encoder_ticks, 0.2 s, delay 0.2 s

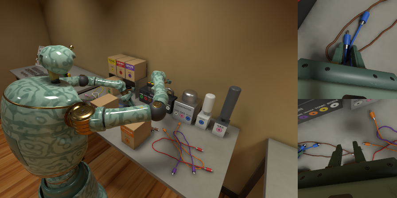R joints 107 48 -82 86 117 -109 77, 625 -305 188, 25 -3 -97, -7 -100 1, 29. L joints 90 14 -89 64 111 -61 -11, 642 -15 23, 16 -51 -85, -95 -31 1, 23. Torso joints 222. Base. Camera -139 -745 732, 70 50 -51, 60 -80 4
3264,2591,1111,3029,3374,803,2928,29,3069,2210,1031,2771,3307,1348,1925,23,222,0,0,2048

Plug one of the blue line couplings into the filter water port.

3264,2591,1111,3029,3374,803,2928,29,3060,2206,1032,2762,3303,1354,1915,23,222,0,0,2048
